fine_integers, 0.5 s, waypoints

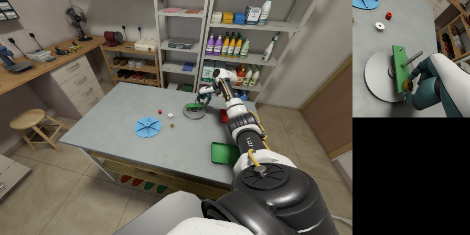R 519 -559 921, 0 0 -100, 88 47 0, 17, tips 15 25 125, 15 69 126, 7 44 74, -10 40 66, -21 39 59. Base. Head -33 45. Camera 74 -50 1460, 57 -38 -73, -54 -84 1
51892,-55928,92067,-16104,-26973,-26,1657,1501,2476,12452,1515,6898,12560,664,4367,7369,-968,4019,6579,-2123,3908,5944,0,0,0,-5756,7838

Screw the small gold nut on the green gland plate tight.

51962,-55797,92036,-21879,-22463,10,0,1578,3443,12269,1616,5741,12390,660,4377,7390,-970,4022,6578,-2102,3903,5952,-7,2,-2,-5751,7836
